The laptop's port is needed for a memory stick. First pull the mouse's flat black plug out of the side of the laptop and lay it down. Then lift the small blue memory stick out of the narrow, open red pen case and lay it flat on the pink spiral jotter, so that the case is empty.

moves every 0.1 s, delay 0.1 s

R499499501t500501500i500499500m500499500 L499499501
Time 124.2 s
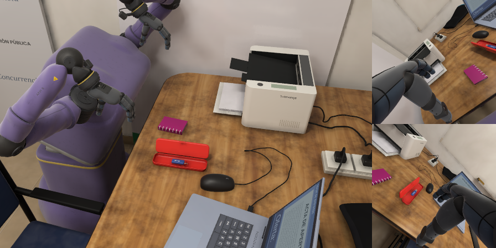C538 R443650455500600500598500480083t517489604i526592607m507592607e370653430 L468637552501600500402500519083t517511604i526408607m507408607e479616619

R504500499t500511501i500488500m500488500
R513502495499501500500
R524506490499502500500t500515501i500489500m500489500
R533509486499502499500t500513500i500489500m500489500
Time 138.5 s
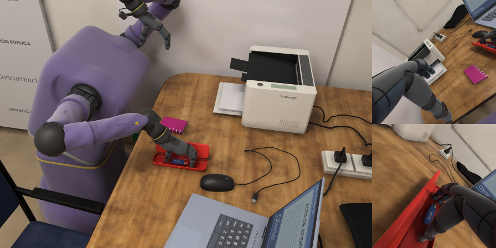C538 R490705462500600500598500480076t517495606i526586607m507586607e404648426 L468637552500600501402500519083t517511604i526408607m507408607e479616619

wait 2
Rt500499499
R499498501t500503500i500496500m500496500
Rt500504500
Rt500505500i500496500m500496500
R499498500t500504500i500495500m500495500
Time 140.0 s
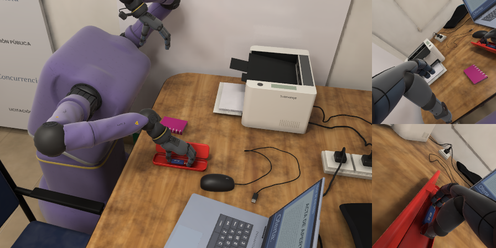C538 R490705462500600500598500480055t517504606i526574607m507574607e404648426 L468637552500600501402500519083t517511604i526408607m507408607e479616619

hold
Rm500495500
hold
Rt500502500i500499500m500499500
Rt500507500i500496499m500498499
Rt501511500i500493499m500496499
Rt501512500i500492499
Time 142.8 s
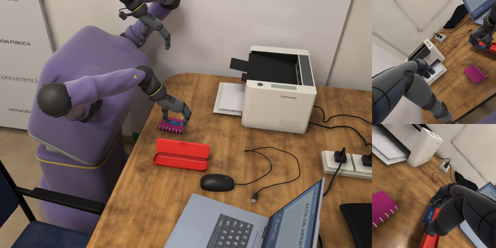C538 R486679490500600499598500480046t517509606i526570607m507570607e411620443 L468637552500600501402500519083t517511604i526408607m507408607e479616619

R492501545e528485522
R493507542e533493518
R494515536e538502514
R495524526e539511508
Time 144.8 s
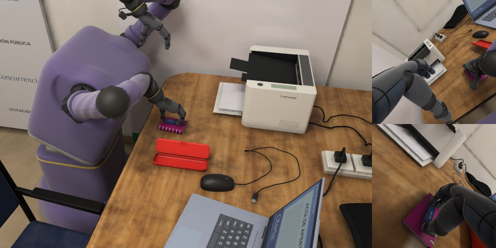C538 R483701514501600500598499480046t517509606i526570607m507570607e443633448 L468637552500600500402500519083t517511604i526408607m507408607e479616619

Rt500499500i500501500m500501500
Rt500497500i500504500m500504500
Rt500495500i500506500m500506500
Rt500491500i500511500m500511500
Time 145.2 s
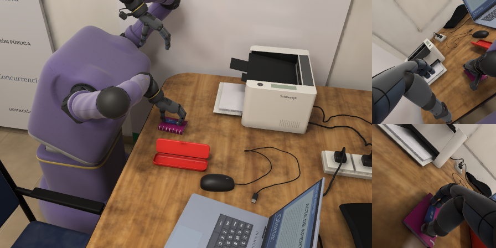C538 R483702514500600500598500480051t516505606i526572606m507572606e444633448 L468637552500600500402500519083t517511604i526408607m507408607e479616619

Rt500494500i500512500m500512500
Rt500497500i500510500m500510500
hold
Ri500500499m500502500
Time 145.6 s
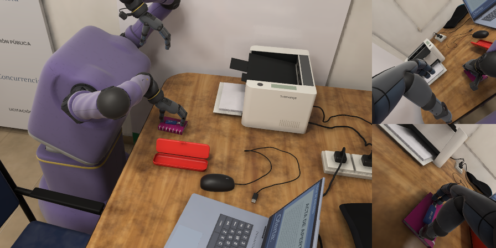C538 R483702514500600500598500480069t516500606i526584607m507584607e444634448 L468637552500600500402500519083t517511604i526408607m507408607e479616619

Rt501505501i500494500m500497500
Rt501510501i500491500m500494500
Rt501511500i500490500m500494500
Rt501511500i500492500m500496500
R500495500t500495499i500502500m500502500
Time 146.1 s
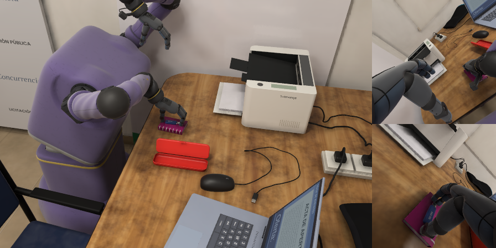C538 R482702514500600500598500481055t517506606i526577606m507577606e444633448 L468637552500600500402500519083t517511604i526408607m507408607e478616619

R500489500t500489499i500507500m500507500
R500483501t500479496i500518499m500517499
R499478501t500486498i500513500m500513500
R499470501t500493499
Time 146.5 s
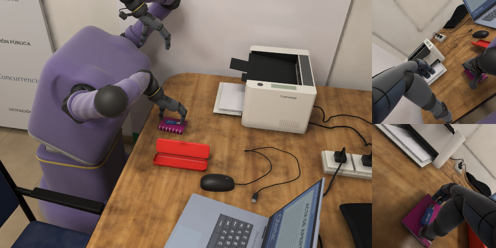C538 R483697514500600500598500480081t517492604i526588606m507588606e440631448 L468637552500600501402500519083t517511604i526408607m507408607e478616619

R499464501e487491498
R499464501e488492498
R499468500e490493499
R499475500e493495500
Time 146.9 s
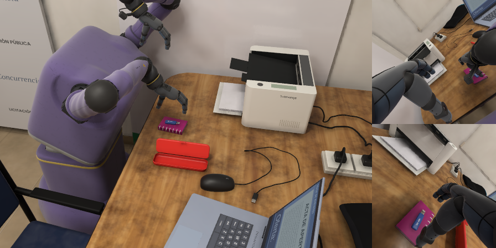C538 R483683514500600500598500480083t517488604i526592607m507592607e434626447 L468637552500600500402500519083t517511604i526408607m507408607e478616619

R499483501e497497500
R499491501
hold
hold
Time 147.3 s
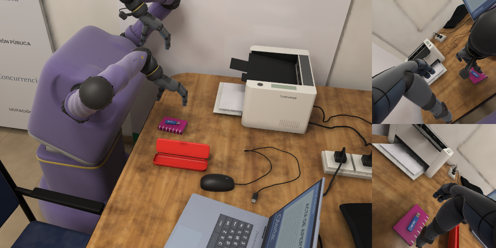C538 R483677514500600500598500480083t517489604i526592607m507592607e433625447 L468637552500600500402500519083t517511604i526408607m507408607e478615619

hold
hold
hold
hold
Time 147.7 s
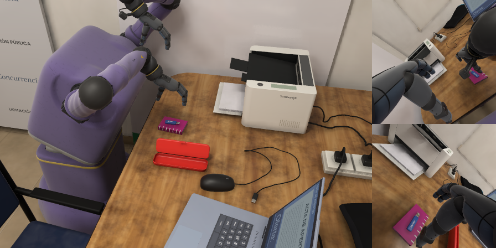C538 R483677514500600500598500480083t517489604i526592607m507592607e433625447 L468637552500600501402500519083t517511604i526408607m507408607e478616619

hold
hold
hold
hold
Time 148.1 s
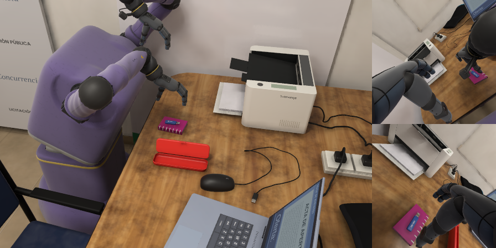C538 R483677514500600500598500480083t517489604i526592607m507592607e433625447 L468637552500600500402500519083t517511604i526408607m507408607e478615619

done
